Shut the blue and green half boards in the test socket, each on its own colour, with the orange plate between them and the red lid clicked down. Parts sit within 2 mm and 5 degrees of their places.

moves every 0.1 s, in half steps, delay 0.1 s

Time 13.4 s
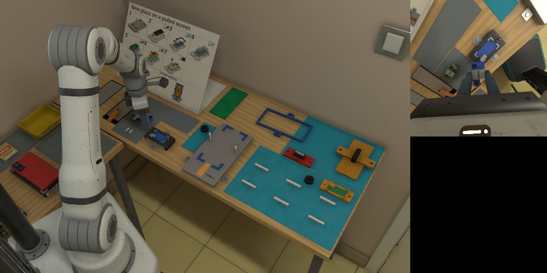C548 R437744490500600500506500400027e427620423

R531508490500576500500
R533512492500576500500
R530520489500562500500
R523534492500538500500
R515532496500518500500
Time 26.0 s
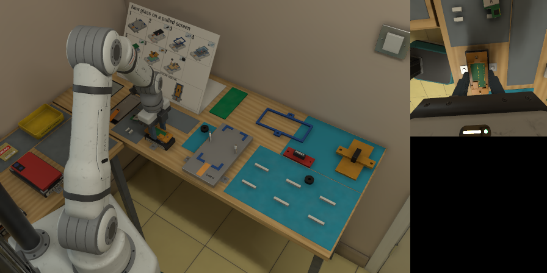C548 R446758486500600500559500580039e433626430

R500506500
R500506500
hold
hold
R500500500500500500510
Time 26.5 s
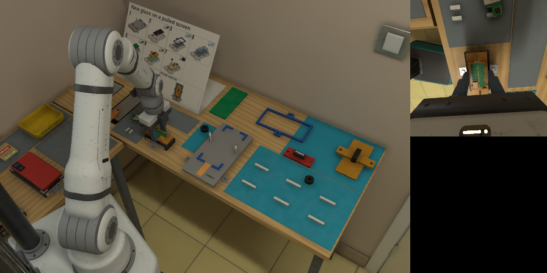C548 R446760486500600500559500580039e433626431

R500500500500500500509
hold
hold
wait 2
R500472500500500500488
R496446502
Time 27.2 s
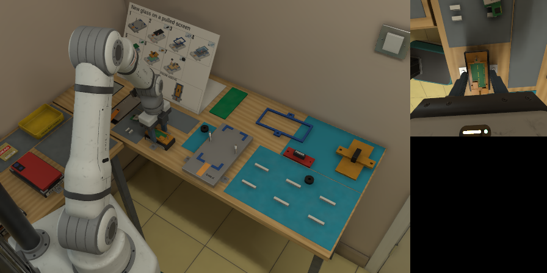C548 R446760486500600500559500580044e433625430

R483430517498498496500
R466434537495494494500
R452454557491492491500
R444474565489492487500
R440492570488490486500
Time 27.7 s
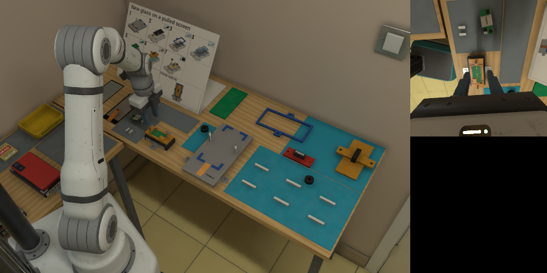C548 R438744496505600496556501583036e425624430

R439504572489490487500
R442520567489490487500
R449532557490492490500
R467540540495494494500
R483538520
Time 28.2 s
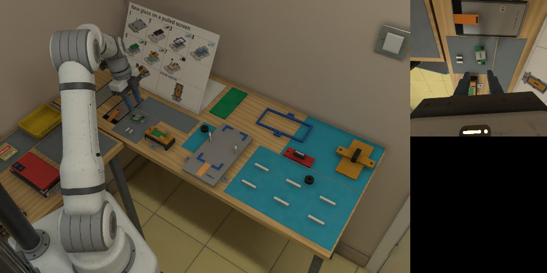C548 R423749513517597486549504587036e416638445

R495522507
R500508500500500500500
hold
hold
R501514498
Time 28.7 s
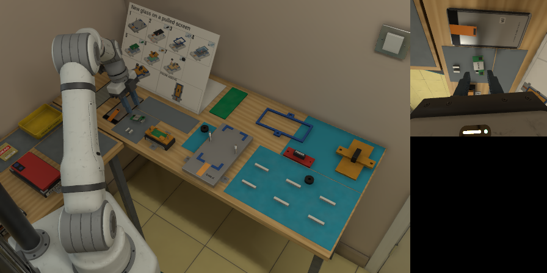C548 R422753514518597486548503588036e415640447

R504528498
R507538497
R507538497
R505534496
R504526498
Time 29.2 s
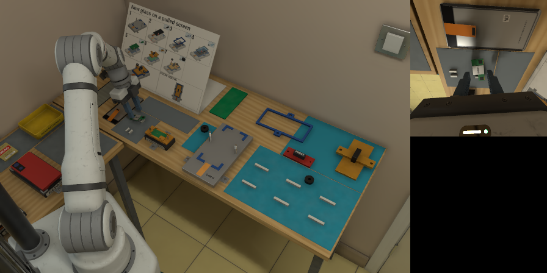C548 R423760514518597486548504588036e416643450

R502518497
R502510497
R501504498
hold
hold
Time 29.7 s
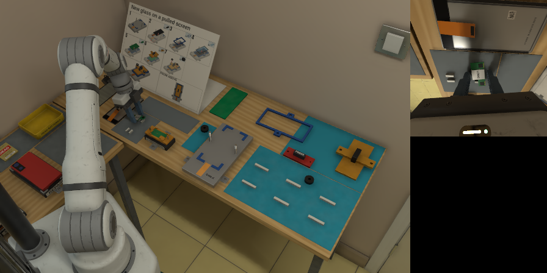C548 R424765513518597486548503588036e416645451

hold
R500498500498500499486
hold
hold
hold
hold
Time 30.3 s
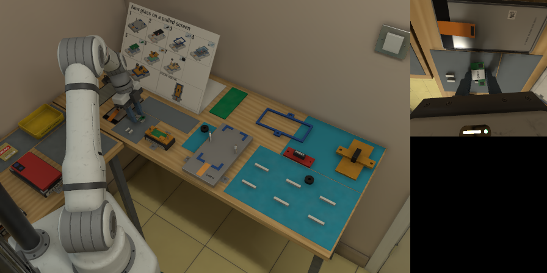C548 R424765513519597485548504587028e416646451

hold
R500484500500500500494
R500456500
R506430492503502502500
R516416477505504506500
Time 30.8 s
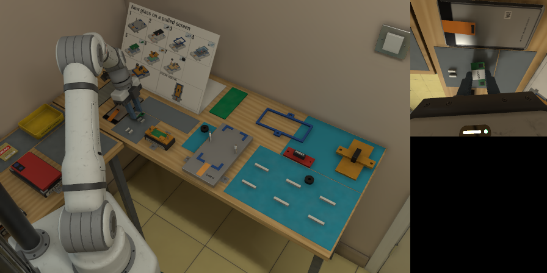C548 R424759513519597486548504587027e416643450

R532422459507506507500
R547446440509508511500
R558474429512510514500
R563492425512510514500
R559512427511510513500
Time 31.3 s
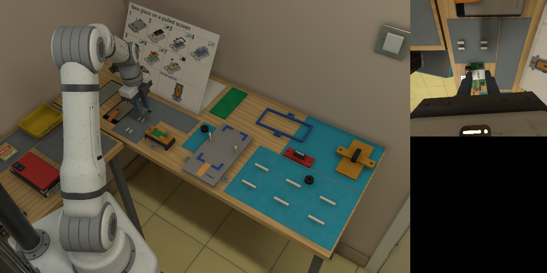C548 R437744497507600495555500583027e425624429

R553534432509510511500
R540546450506508509500
R522548476
R507538493
R500518500
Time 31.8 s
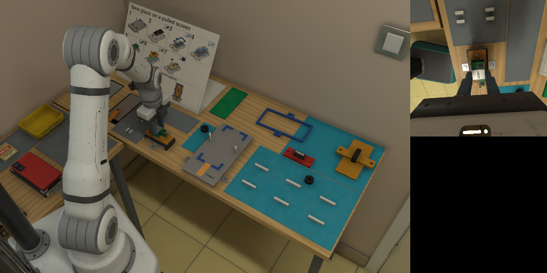C548 R446755486500600500560500580027e432624428

R500502500
hold
hold
R500504500
R500510503
R500510503
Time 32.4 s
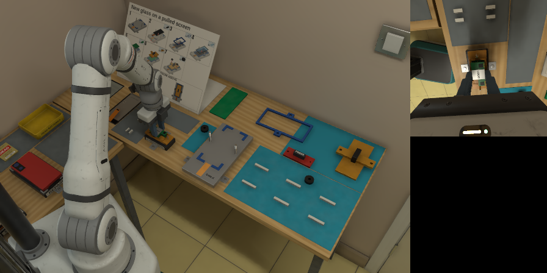C548 R446756486500600500560500580027e433624429

R500508500
R500508500
R500508500
R500506500
R500504500
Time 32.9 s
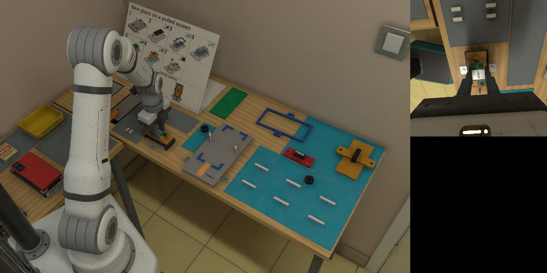C548 R446758487500600500560500580027e433626430

hold
hold
R500500500500500500510
R500500500500500500509
hold
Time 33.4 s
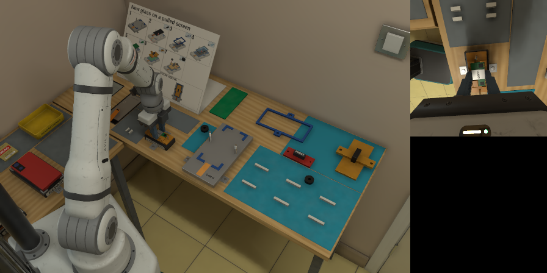C548 R446758487500600500560500580032e433626431

hold
hold
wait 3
R504470498500500500490
R515442496
R547438489
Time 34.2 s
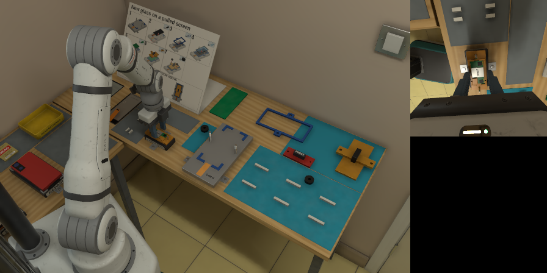C548 R448752486500600500560500580032e433623427

R580452481
R599472478500500500500
R606486475
R608496476
R608500476
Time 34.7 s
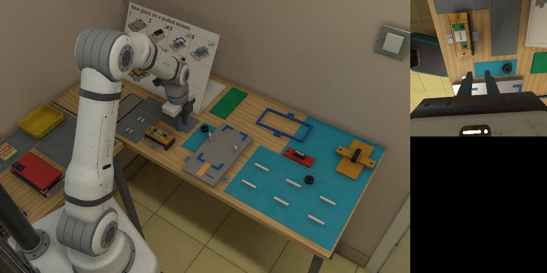C548 R470745481500600500560500580026e441621421

R608500476
R606500475
R606500475
R608500476
R608500476
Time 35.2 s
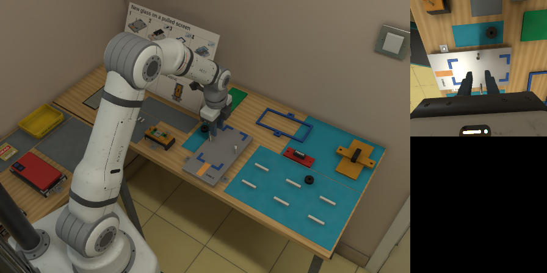C548 R502745474499600500559500580026e458626418

R608498476
R606498475
R606498475
R605500477
R607500478
